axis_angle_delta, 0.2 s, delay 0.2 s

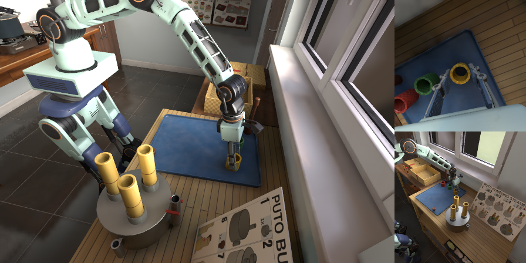R 701 -147 49, 21 -3 -98, -15 -99 -1, 49. Base. Camera 634 -643 586, -12 75 -66, 98 20 6

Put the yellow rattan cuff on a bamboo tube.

position: 0.0 0.0 4.2; rotation: 0.45 0.47 0.76 0.1; gripper: 4.0
